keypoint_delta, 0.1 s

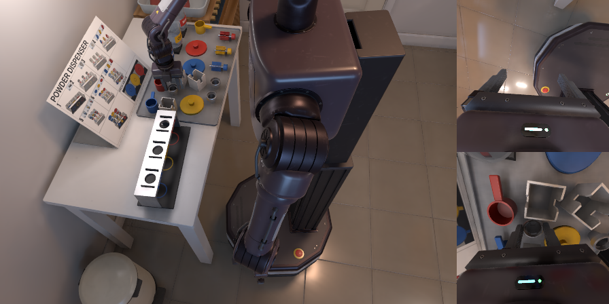R -286 1010 897, 0 100 -1, 100 0 3, 43. L 47 1335 248, 0 100 0, -2 0 100, 110. Base. Camera 1807, -5 87 50, 100 6 0

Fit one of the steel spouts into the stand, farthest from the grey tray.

R500493500509501500489501499 B500500500
